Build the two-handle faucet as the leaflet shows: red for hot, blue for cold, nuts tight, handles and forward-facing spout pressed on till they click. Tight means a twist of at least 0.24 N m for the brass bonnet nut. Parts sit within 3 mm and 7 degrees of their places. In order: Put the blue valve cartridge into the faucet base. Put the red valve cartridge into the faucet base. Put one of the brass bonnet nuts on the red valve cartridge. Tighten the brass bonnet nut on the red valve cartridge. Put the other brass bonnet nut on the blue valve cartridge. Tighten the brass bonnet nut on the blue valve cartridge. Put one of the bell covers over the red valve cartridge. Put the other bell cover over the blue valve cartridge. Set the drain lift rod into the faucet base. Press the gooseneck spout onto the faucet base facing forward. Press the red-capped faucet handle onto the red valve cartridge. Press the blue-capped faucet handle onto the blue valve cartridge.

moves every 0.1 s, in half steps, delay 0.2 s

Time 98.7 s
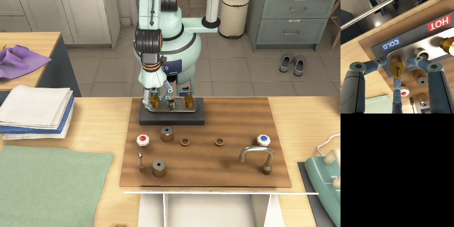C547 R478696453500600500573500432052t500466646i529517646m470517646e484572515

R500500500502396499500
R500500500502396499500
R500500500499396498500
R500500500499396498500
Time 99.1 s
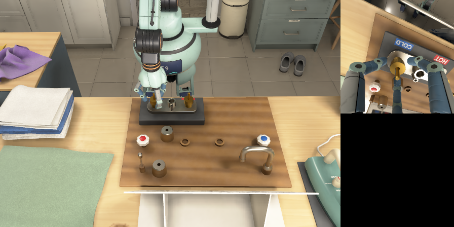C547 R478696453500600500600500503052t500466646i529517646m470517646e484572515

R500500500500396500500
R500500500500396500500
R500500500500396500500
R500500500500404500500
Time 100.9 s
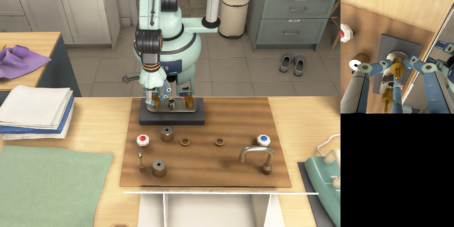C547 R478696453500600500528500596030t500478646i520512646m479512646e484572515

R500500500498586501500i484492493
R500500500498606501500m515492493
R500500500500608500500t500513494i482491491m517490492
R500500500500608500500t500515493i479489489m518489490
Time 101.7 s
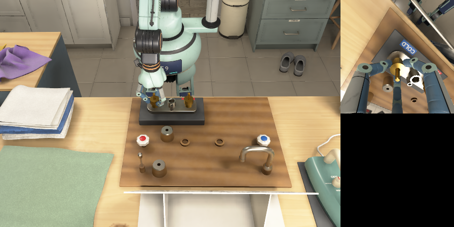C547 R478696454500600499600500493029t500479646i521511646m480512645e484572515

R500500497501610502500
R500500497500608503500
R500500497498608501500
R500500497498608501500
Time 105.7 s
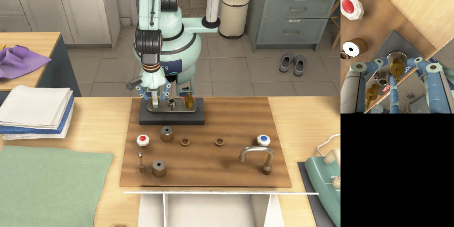C547 R478696453500600499488501599051t500466646i528518646m469511646e484573515

R500500500500492500500
R500500500500456500500m500502501
R500498500500414500500
R500498500500396500500
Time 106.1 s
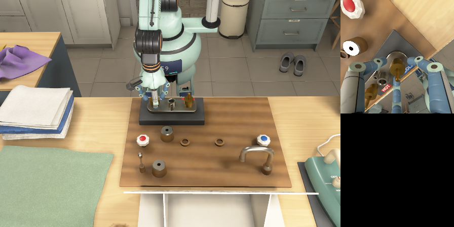C547 R478696453500600499466500594052t500466646i529517646m470517647e484573515

R500498500502392499500t500500501
R500500500502392499500
R500500500500392497500
R500500500499392498500
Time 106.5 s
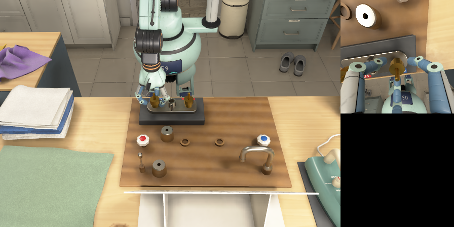C547 R478696453499600500413500548052t500466647i529517646m470517647e484572515

R500500500500392500500
R500500500500392500500
R500500500502392499500
R500500500502392499500
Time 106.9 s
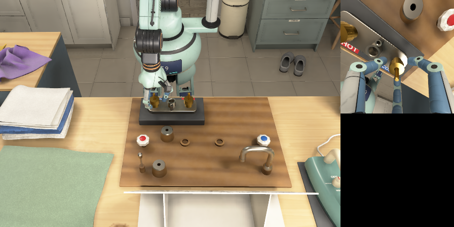C547 R478696453499600499405499470052t500466647i529517646m470517647e484572515

R500500500502392499500
R500500500500392497500
R500500500499392498500
R500500500500392500500
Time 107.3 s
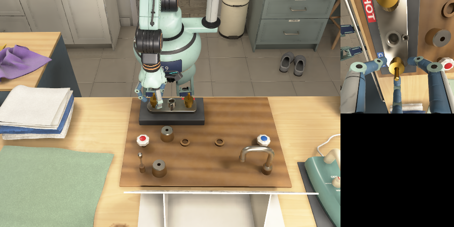C547 R478696453500600500456500410052t500466647i529517646m470517647e484572515

R500500500500398500500
R500502500502436499500
R500500500500478500500
hold
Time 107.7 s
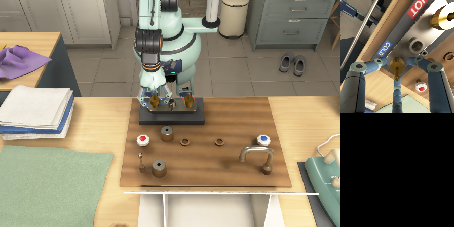C547 R478696453500600500523500403052t500466647i529517646m470517647e484572515

R500500500
Rt500507500i496497501m506497500
Rt500513500i491494501m511494500
Ri490494500m511494499
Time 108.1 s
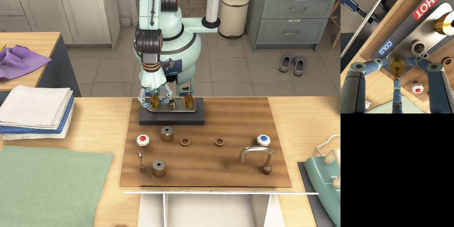C547 R478696453500600499524499403050t500467647i529517646m471516647e484572515

Ri495497499m505497499
Rt500503499i498499499
Rt500509496i491494496m509495496
Rt500516493i483490492m517490492
Rt500519491i478487488m521488488
R500498500500504500500
R502500499500528500500m519489489
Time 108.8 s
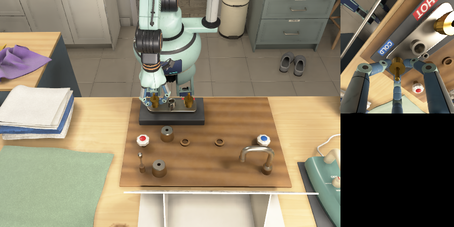C547 R478696454500600499524500403030t500477647i520512646m481511646e484572515

R502500499500556500500
R499500498500568500500m518487490
R499500498500564500500i478492489m517484489
R500500497500540500500i475496489m515482490
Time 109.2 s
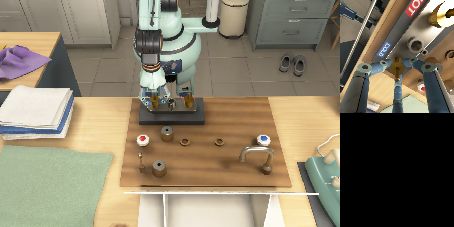C547 R478696454500600500496500400029t500477647i522508646m484514646e484573515

R500500497498516501500
Ri474501489m514480489
hold
R499500498500504500500i474502490m513478489
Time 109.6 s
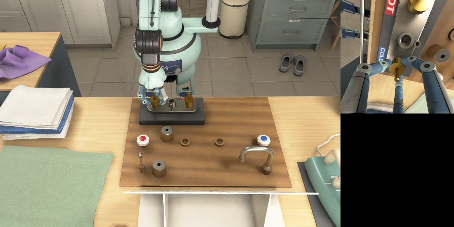C547 R478696454499600499472499404029t500477647i522505645m484515646e484573515

R499500498500518500500
R499500498500530500500
R498500501500524500500i478495489m514478488
Ri484488491m513479489
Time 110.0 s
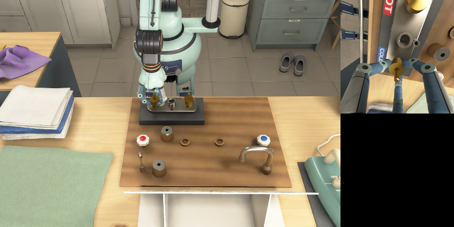C547 R478696453499600499464499407029t500476647i517513646m483513646e484573515

R500500500
hold
Rt500515494i488491493m513487492
Rt500505498i495497498m507500498
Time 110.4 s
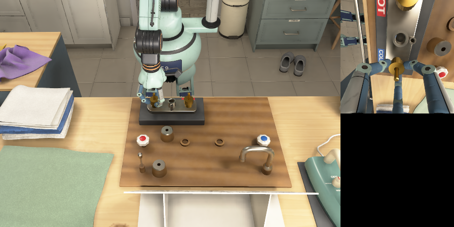C547 R478696453499600499458499409029t500476647i517515646m481509646e484573515

Rt500499500i500501500m502506500
Rt500496500i502501500m499505500
R502500499t500495500i503502500m497505500
Rt500484499i516507500m485510500
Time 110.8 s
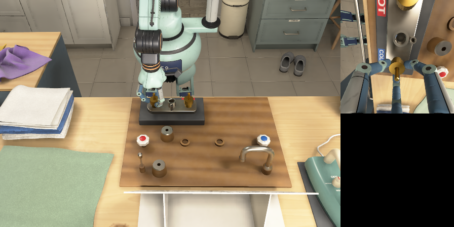C547 R478696454499600499458499409032t500474647i518516646m480511646e484573515

Ri517506500m484509500
Ri513503500m488506500
Rt500497500
hold
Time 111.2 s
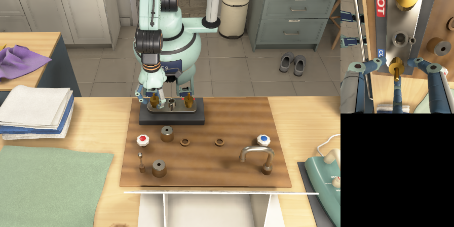C547 R478696453499600499458499409063t500459646i532521646m467520646e484573515

hold
hold
R500496500
R500480500
R500460500
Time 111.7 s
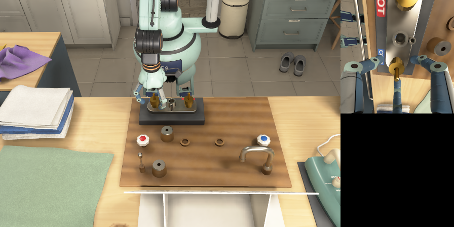C547 R478696453499600499458499409067t500458646i535521646m464521646e484572515

R500444497500502500500
R503438490500506500500
R509450474502518499500
R514468458502530499500
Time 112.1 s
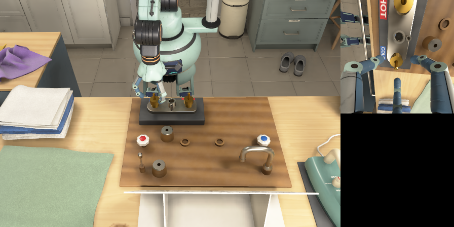C547 R478685453499600499456499410067t500458646i535521646m464521646e485569521

R519484450501534502500
R520492449501534502500
R520498449500536500500
R519508450500536500500
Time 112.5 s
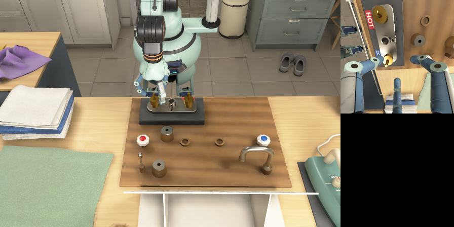C547 R482680443499600500436500423067t500458646i536521646m464521646e486572516

R519524450500534500500
R519542450497534500500
R518556456497532500500
R513562464500526500500
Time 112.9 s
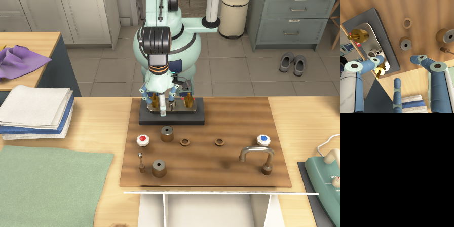C547 R486685432500600500417500444067t500458646i536521646m464521646e487578506

R510554473500518500500
R507540483498512501500
R504520492
hold
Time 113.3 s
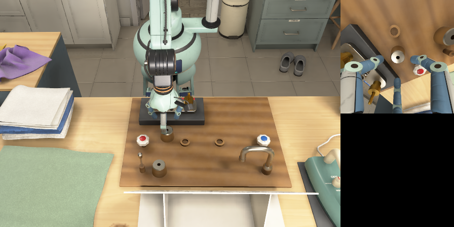C547 R488696425500600501410500457067t500458646i536521646m464521646e488586497

R500500500499500498500
hold
hold
R502516499
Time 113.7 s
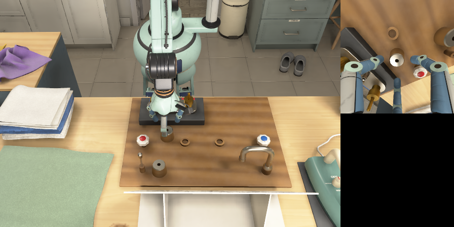C547 R489697425500600500409500457067t500458646i536521646m464521646e488586497

R503532498
R502538499
R502536499
R501532502
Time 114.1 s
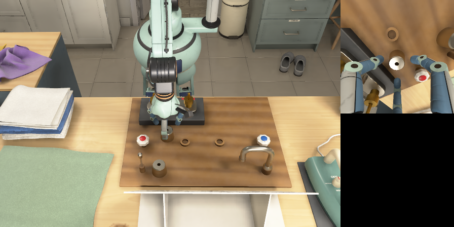C547 R489702425500600500410500457067t500458646i536521646m464521646e488589495

R501526502
R500516500
hold
hold
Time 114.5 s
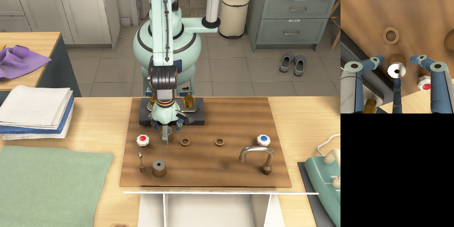C547 R489708425500600500410500457067t500458646i536521646m464521646e488591492

hold
Rt500512500i490494500m510494500
hold
Rt500512500i490494500m510494500
Rt500502500i498499500m502499500
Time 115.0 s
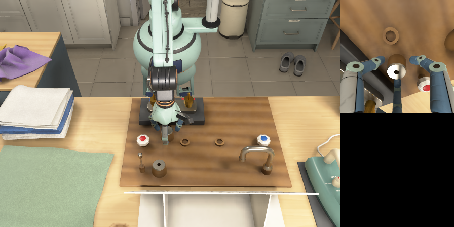C547 R489708425500600500410500457051t500467647i529517646m471517646e488591492

Rt500509497i490494496m510494496
Rt500516494i480488491m520488491
Rt500521491i474485487m526485487
Ri476486487
R501488502
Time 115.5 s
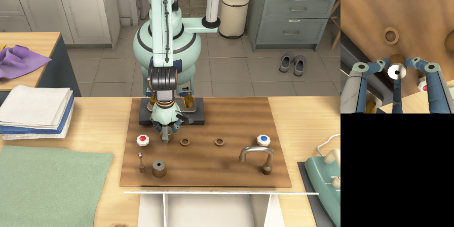C547 R489708425500600500410500457039t500473646i523513645m476514645e488591492

R502470503m524487488
R506446508
R512426516500502500500
R518414526500504500500
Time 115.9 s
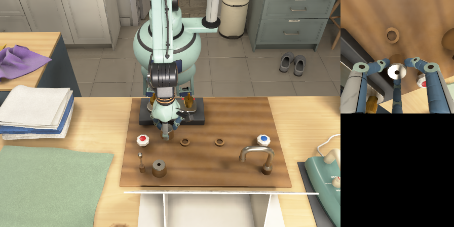C547 R490702426500600500410500457038t500473646i523513645m476514645e489588496

R525410536501504502500
R536422551501504502500
R547442567502506499500
R552464574502506499500
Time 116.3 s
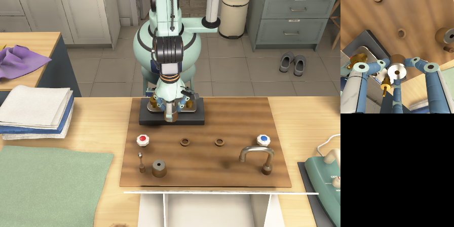C547 R496683434500600500408499460038t500473646i523513645m476514645e491577508

R551480572501506502500
R545492561501506502500
R534498545502504499500
R520500528502502499500
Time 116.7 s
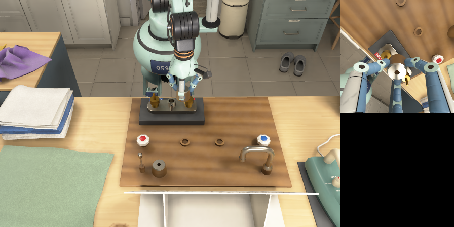C547 R506678449499600500407499464038t500473646i523513645m476514645e493569521

R508500511502502499500
hold
hold
R500518500
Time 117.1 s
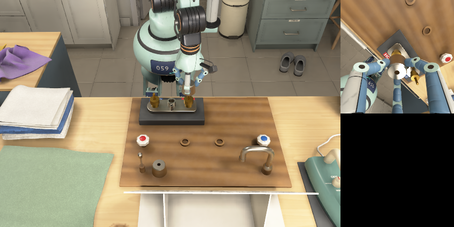C547 R509678452500600500406500466038t500473646i523513645m476514645e493568523

R500538503502500499500i476488488
R501544504
R502542503
R501530502
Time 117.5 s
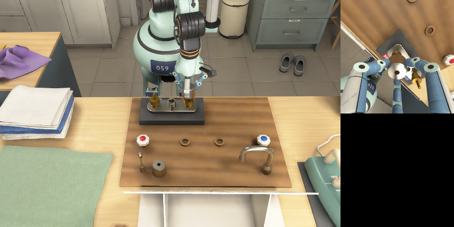C547 R509685453500600501406501466038t500473645i523513645m476514645e494570520

R500520503
R500514500
R500514500
R500518500
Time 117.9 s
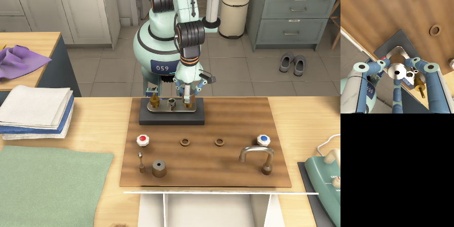C547 R509690453500600501406501466038t500473645i523514645m476514645e495572517

R500524500
R500526500
R500526500
R498516501
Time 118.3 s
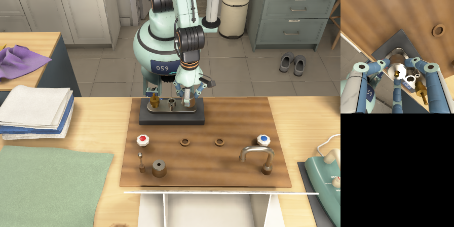C547 R509695453500600501406501466038t500473645i523514645m476514645e495573514

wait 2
R500500500t500515494i481490491m519490491
Rt500505499i493496498m507496498
Rt500499500i501500500m499500500
R500496500t500497500i503501500m498501500
R500478500t500495500i504502500m496502500
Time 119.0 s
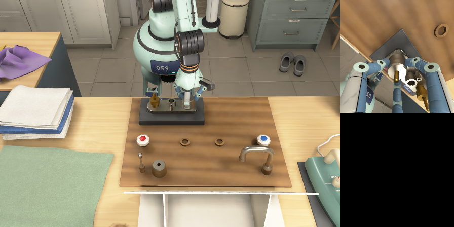C547 R509697453500600501406501466041t500472646i524514646m475514646e495574513

R500458500t500488500i511507500m489506500
R498442497i510506501m491506501
R493436483
R480450451
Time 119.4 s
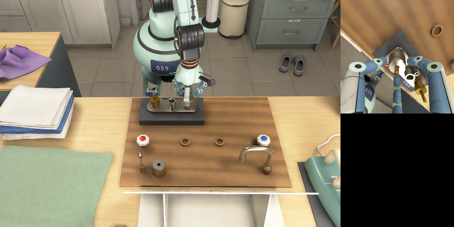C547 R509689453500600501406501466061t500461646i533519646m466519646e494571518

R468470420
R461486403t500500501
R460492398
R459496400
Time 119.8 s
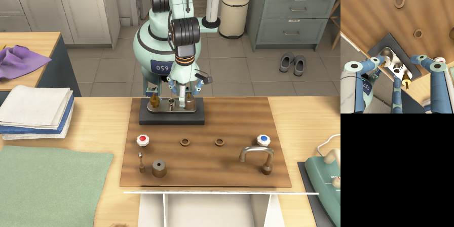C547 R503681438501600501406501466067t500459646i536521647m464521647e493575511

R459500400
R460510401
R460520401
R460534406
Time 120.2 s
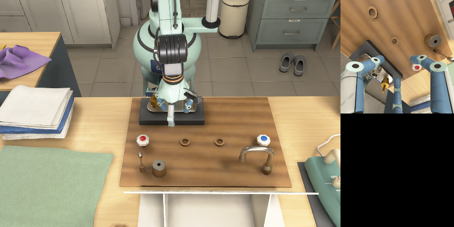C547 R494680416501600502406501466066t500459647i536521647m464521647e490588496

R464546410
R467554423496500501500
R474556435
R481546452
